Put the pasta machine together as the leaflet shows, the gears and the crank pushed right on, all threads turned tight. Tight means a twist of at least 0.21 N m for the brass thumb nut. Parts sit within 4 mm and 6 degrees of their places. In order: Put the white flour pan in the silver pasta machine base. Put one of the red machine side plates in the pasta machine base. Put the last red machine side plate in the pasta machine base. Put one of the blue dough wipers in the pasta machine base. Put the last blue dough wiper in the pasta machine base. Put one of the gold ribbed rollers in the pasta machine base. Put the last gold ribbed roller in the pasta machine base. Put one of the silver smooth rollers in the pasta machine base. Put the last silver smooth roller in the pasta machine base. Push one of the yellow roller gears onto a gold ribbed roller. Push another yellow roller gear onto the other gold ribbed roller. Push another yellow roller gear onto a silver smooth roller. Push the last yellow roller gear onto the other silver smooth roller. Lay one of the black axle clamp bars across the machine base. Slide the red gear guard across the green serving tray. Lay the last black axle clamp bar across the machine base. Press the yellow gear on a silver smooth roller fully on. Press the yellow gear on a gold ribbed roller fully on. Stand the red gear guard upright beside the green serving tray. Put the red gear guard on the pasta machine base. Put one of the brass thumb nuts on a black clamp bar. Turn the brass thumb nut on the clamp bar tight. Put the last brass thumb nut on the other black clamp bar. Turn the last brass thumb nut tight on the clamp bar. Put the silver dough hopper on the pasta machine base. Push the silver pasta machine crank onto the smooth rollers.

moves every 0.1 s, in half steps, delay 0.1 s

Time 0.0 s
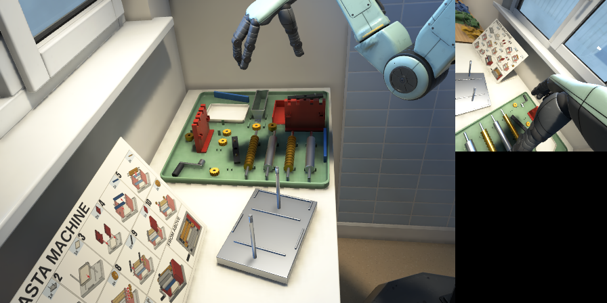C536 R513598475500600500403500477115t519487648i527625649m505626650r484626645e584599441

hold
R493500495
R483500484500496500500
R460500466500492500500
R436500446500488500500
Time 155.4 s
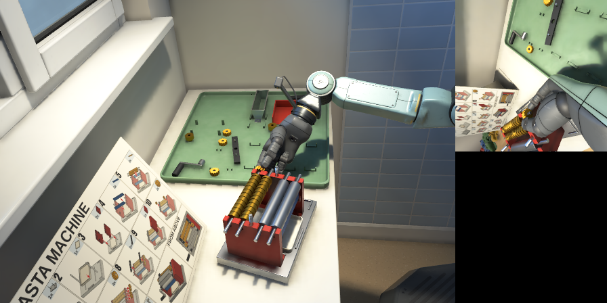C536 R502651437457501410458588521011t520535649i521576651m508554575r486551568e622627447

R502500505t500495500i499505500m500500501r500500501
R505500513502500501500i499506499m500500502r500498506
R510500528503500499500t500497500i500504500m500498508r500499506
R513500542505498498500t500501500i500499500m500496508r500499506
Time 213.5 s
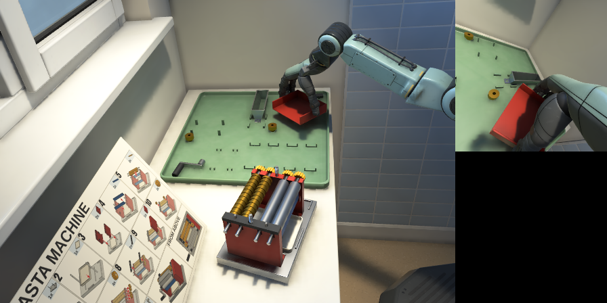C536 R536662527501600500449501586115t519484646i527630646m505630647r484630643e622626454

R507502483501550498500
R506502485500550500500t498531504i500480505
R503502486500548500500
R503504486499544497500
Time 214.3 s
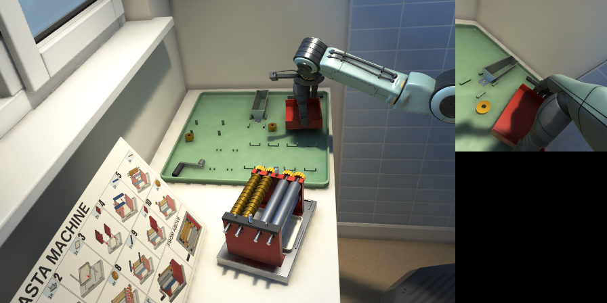C536 R539665521502600499514501599115t519484646i527630646m505630647r484630643e613624453

R501524498500502500500
R500514500
R500506500
hold
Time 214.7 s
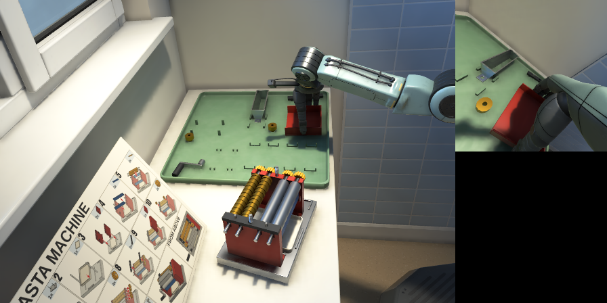C536 R539670520502600499518501598115t519484646i527630646m505630647r484630643e613624453

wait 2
R500502500t499515503i500490503m500494501r500497501
Rt501500500i500500501m500500501r500500501
Rt500499500i500501500m500501500r500501500
Rt500499499i500500499m500501499r500501499
Ri500500499
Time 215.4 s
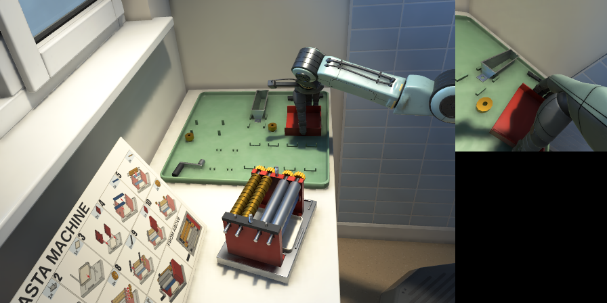C536 R539670520502600499518501598115t520482645i527633646m505632647r484631644e613624453

R500500500t500500499m500501498r500501498
R500492500t499497497i500504497m500504497r500504497
R500482500t499496497i500504497
R500466500t500496498i500503498r500504498
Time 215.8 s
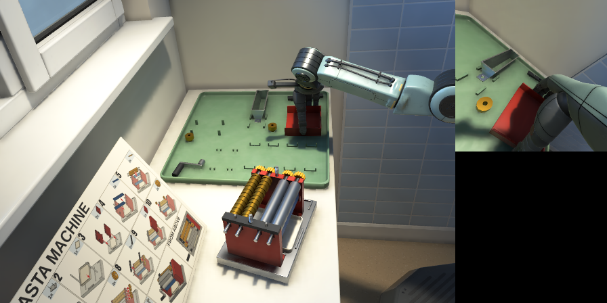C536 R539670520502600499518501598115t519481644i527634644m505633644r484633641e613624453

R499454502i500501500m500501500
R499456502t501498500i500499501
R499468502
R500484500
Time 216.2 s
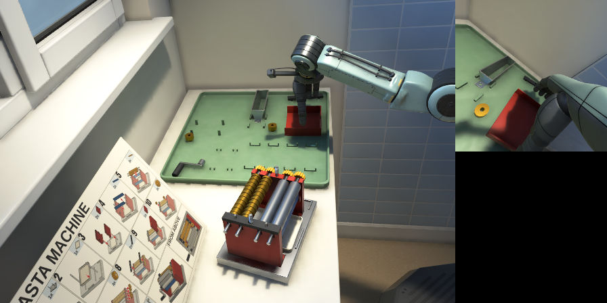C536 R539661521502600499518501598115t519477642i527636642m505636643r484637640e612623453

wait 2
R500500500
Rt500501501i499499501m500492502r500498500
Rt500504503i496495503m500466498r500473503
Rt500509505i494492505m501432478r501431487
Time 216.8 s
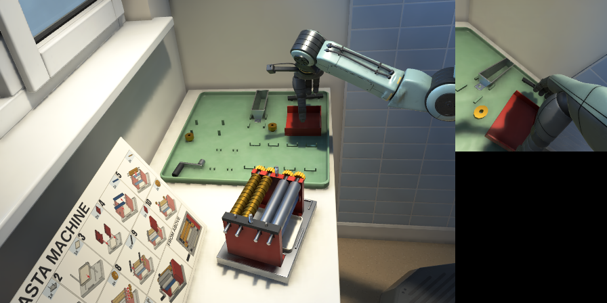C536 R539659521502600499518501598115t520476642i527635643m505635644r484636640e611623454

Rt500511505i494491504m502430454r502419454
Rt500507503m502455455r502445443
Rr502480456
hold
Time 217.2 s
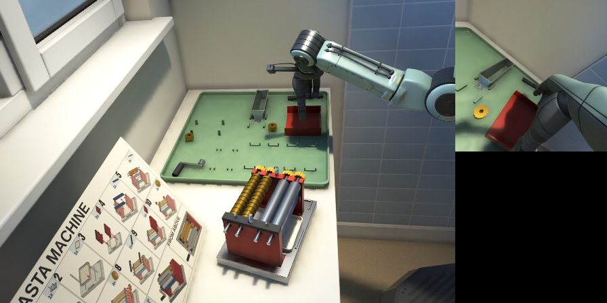C536 R539659521502600499518501598086t520486647i520626648m507557604r485551600e611623454

Rm501498493r501499493
hold
R500500504t500508501i500490502r500500498
R504498517497498501500t500511501i500487502
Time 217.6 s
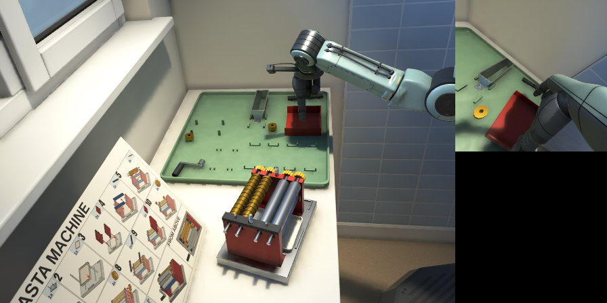C536 R539659521502600499518501598083t520487647i520626648m508553591r487548581e611623454

R507494535491496501500t500513501i500485501
R513490564486494503500t500511500i500488500
R518488587481492503500t500511500i500489500
R522486604477490504500t500511500i500490500
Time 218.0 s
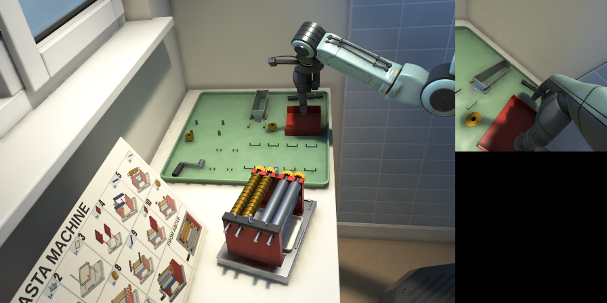C536 R540658528501600493515507599060t520501649i520608650m508552590r486548580e610621459

R522484609476490505500t500512500i500489500
R523486607476490505500t500512500i500489500
R520492595479490504500t500511500i500489500
R517502570486492503500t500510500i500489500
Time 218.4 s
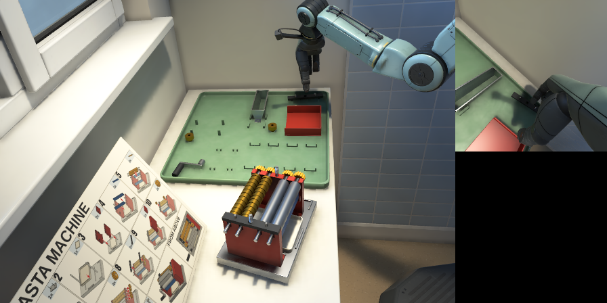C536 R545655551500597474507526596040t520515649i520595650m508552590r486548580e606613477

R511510541492496503500t500509500i500489500
R504512517t500509500i501489500
R499510502500500500500t500509500i500496500
Rt500509500i500496500
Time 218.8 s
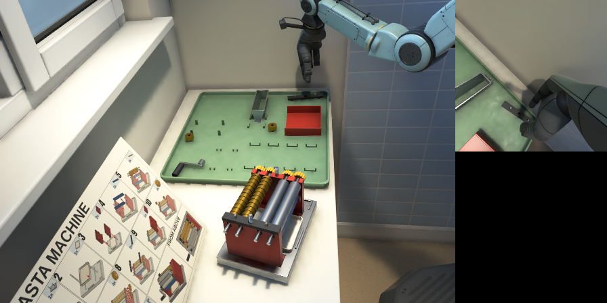C536 R547657561499594466503534594021t520526649i520582650m508552590r486548580e605608487

R499502497t500504499i500494499m500500499r500500499
Rt500499500i499500500r501500500
R500500500t500501500i500499500r501500500
Rt501507499i501494499r500500499
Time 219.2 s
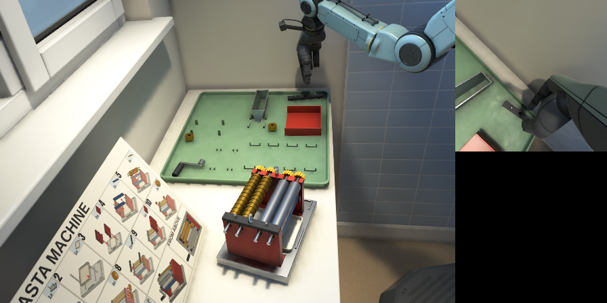C536 R547658561499594466503534594012t520533648i521576649m508552589r487548579e605608486

R500500500t500499500i500501500r499500500
Rt499500500i500501500m500500501
Rt499498501r500500501
R500506494
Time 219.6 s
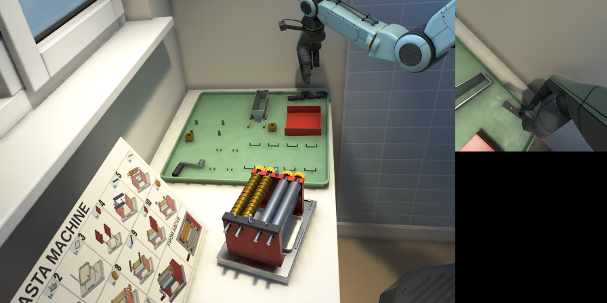C536 R547658561499594466503534594011t520534648i521576650m508552589r486548579e605608486

R503524477
R501538470
R501540481
R502534496
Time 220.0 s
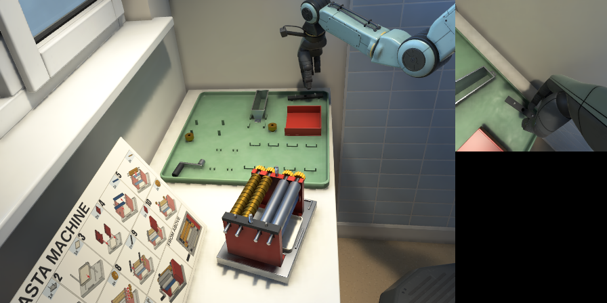C536 R547662557499594466503534594011t519535649i521577650m508552590r487548580e606610483

R502524501
R499512502
hold
R499500497
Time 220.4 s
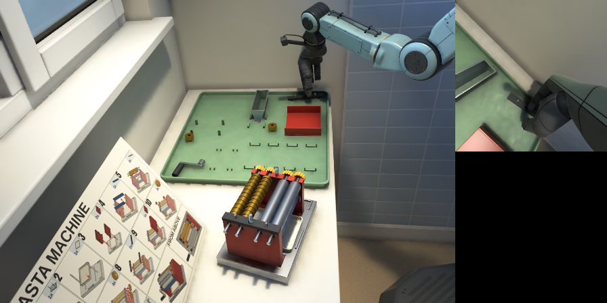C536 R547668557499594466503534594011t519535649i521577650m508552590r487548580e607611482

R499500491
R498500484
R496500483
R497500481
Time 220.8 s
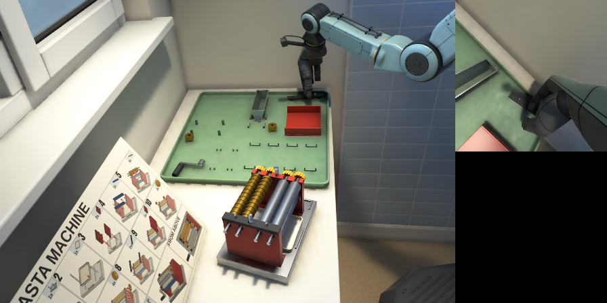C536 R547668555499594466503534594011t519535649i521577650m508552590r487548580e607612481

R497500481
R497500486
hold
R500496500
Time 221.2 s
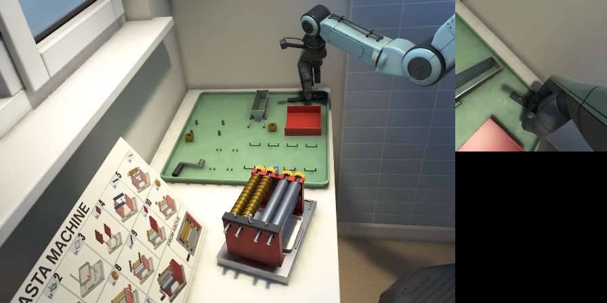C536 R546668551499594466503534594011t519535649i521577650m508552590r487548580e608613478

R500484500
R500478500502500501500
R499484502511500500500
R498492504522500498500
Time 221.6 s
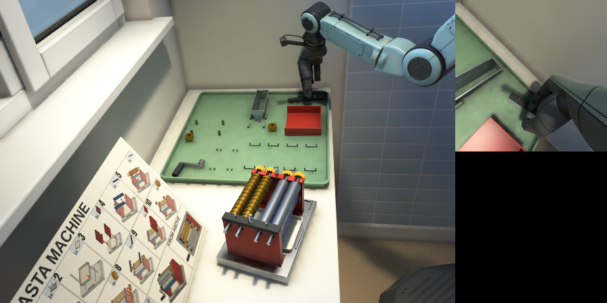C536 R546665551499595468503532595011t519535649i521577650m508552590r487548580e608614477

R496492505536500497500
R495492507539500499500
R496494505530500500500
R498496504520500499500
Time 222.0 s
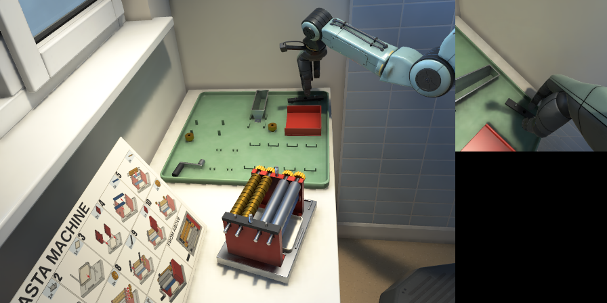C536 R546663553500599489503511599011t519535649i521577650m508552590r487548580e610618470

R499498502511500500500
R500500500504500500500
R500500500503500499500
hold
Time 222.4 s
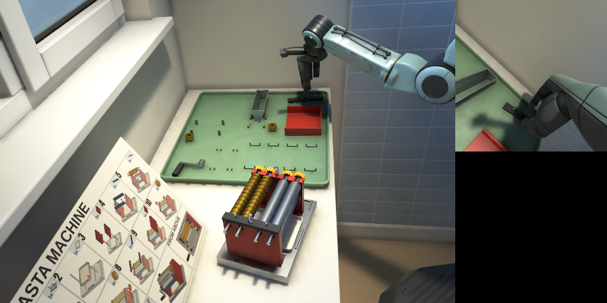C536 R545663554500600499503501600011t519535649i521577650m508552590r487548580e612620467

hold
hold
hold
R500510504500498500500
R501524507499496502500
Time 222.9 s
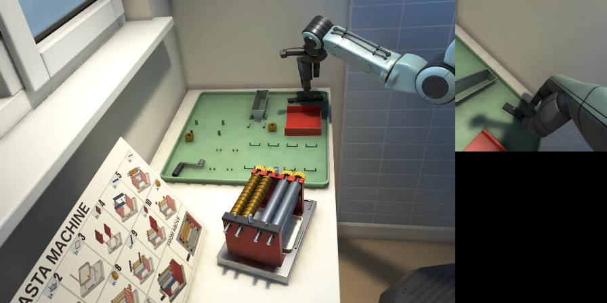C536 R545663554500600500503500600011t519535649i521577650m508552590r487548580e612620467

R504538506
R503546503500498500500t500503500
R502536501t500506500i500497501
R500520500t500506500
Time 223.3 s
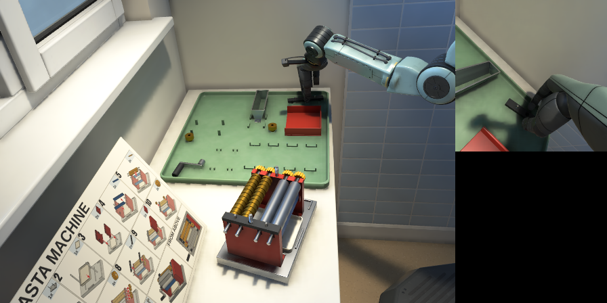C536 R546672556500600499501501600008t519537649i521577650m508552590r487548580e613620467

Rt500505500i500496500
Rt500501500i500497500
R501506498500500500500t500505498i501493498m500500499r500500499
Rt501511496i502488496m500500496r500500496
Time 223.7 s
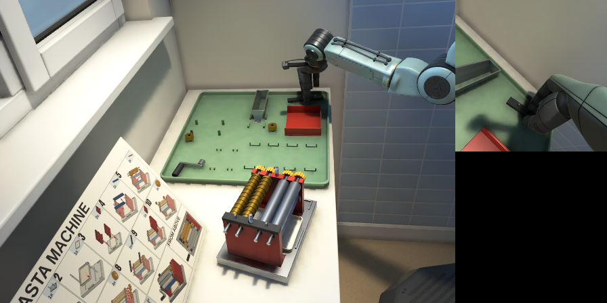C536 R546672556500600500501500600004t519540649i521574651m508552590r487548580e613620467

Rt502516495i503484495
Rm500500496r500500496
R501498498m500500496r500500497
R499490497m500500496r500500497
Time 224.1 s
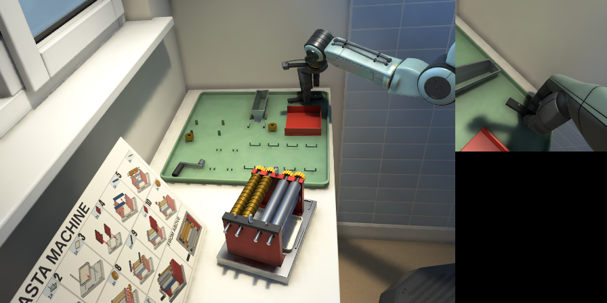C536 R546672556500600500501500600002t519541648i522573650m508552585r487549575e613620467

R498472499m500500496r500500497
R500456500m500500496r500501497
R500458500
R500470500m500500496r500501497
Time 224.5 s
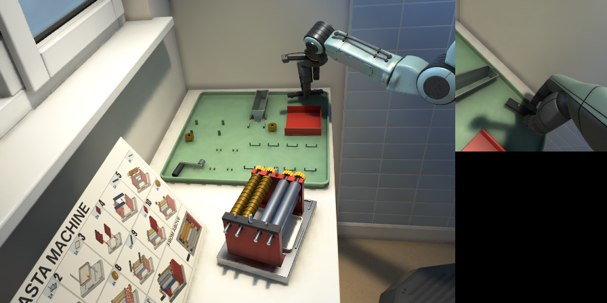C536 R546666556500600500501500600002t519541648i522573650m508552580r487549571e613620467

R500486500
Rm500501497r500501497
R500500500
hold
R501498498500498500500m500501499r500501499
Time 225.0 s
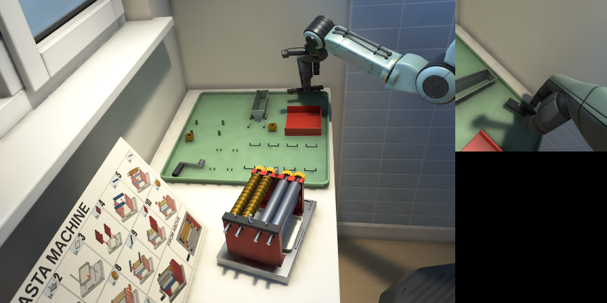C536 R546663556500600500501500600003t519541648i522573650m508553576r487550568e612620467

R497496490500494500500
R494494478500488500500
R488490456500474500500
R483484437500462500500
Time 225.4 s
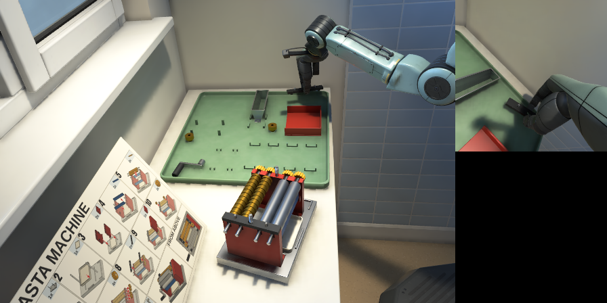C536 R545662552500600500493500600003t519541648i522573650m508554575r487551567e615622464

R477480424499456502500
R476480417499452502500
R475480414499448502500
R474478411499446502500
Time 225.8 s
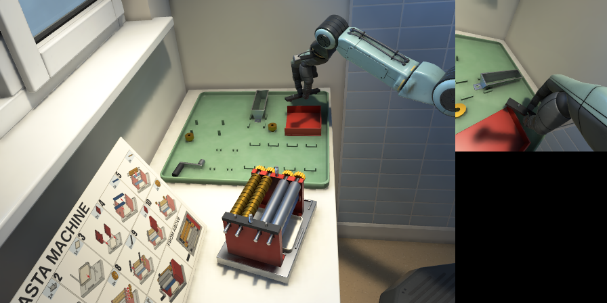C536 R541658537500600500464500593003t519541648i522573650m508554575r487551567e620625458

R476478412499448502500
R476480412499448502500
R473478413497448501500t503514496
R473478413498448499500
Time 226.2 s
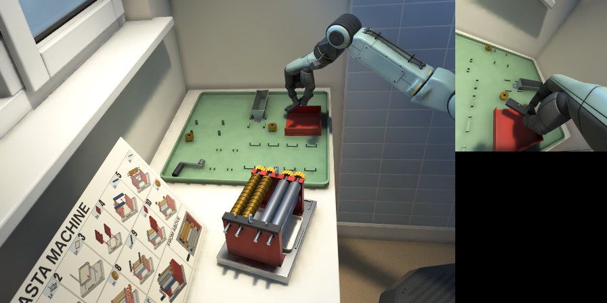C536 R535654518499600501430498572003t519541648i522573650m508554575r487551567e626627451

R475478414497448501500
R476480412497448501500
R476480412497448501500
R474478411497448501500
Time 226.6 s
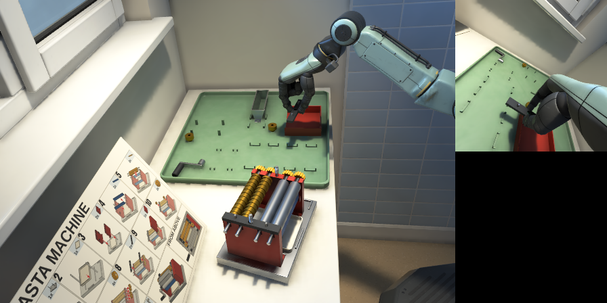C536 R530649498499600500408499539003t520541649i522573650m508554575r487551567e626628449

R473478413497448501500
R473478413497448501500
R473478413497448501500
R474478411498448499500
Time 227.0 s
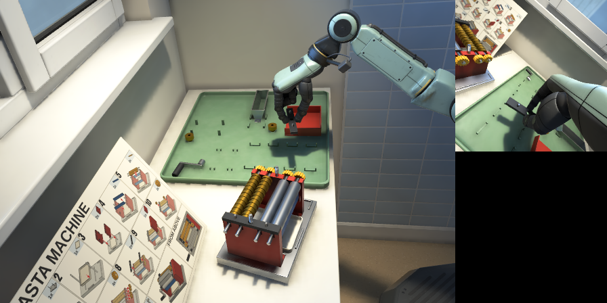C536 R524644479498600500400498500003t520541649i522573650m508554575r487551567e623627449

R474480411500448500500
R473478413497448501500
R473478413497448501500
R473478413497448501500
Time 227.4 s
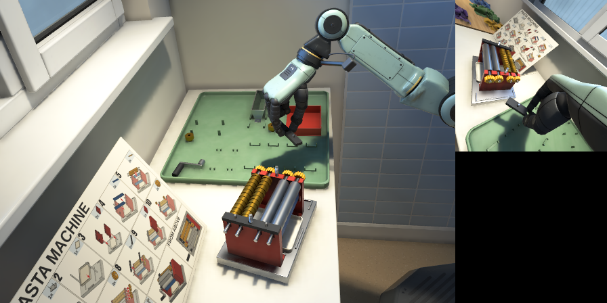C536 R519640459498600499408498462003t520541649i522573650m508554575r487551567e615625449

R474478411498448499500
R474478411498448499500
R476482417497450501500
R478486426497456501500
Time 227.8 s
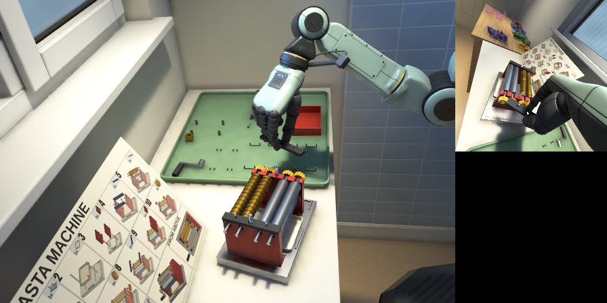C536 R513635440498600499430498429003t520541649i522573650m508554575r487551567e604621448

R482498445498466499500
R487508462498478499500
R494510482500490500500
R500510496
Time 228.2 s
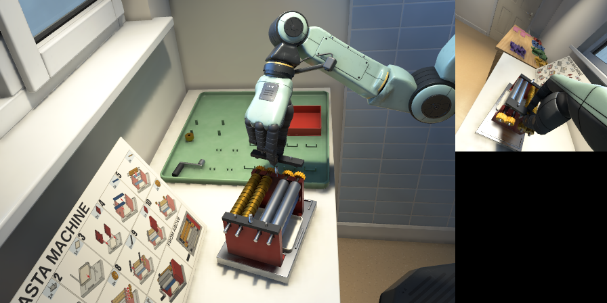C536 R509634427499600498451497413003t520541649i522573650m508554575r487551567e596617445

hold
R500502500
hold
R500502500
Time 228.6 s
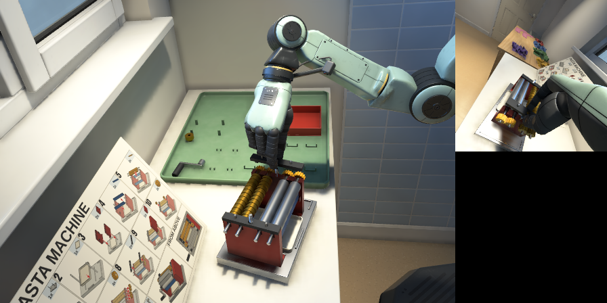C536 R509636426499600498452498412003t520541649i522573650m508554575r487551567e596617445

hold
hold
hold
R500500500500498500500
R500502500499494502500
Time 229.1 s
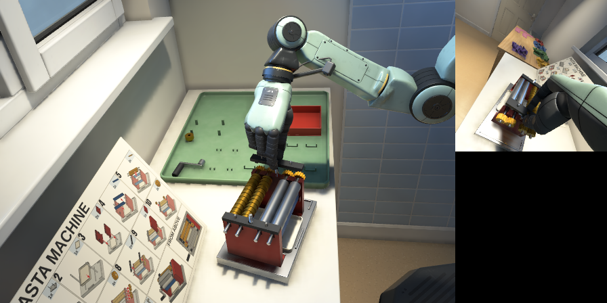C536 R509636426499600498452498412003t520541649i522573650m508554575r487551567e596617445

R502504501499492502500
R502508501500496500500
R500508500
R500508500
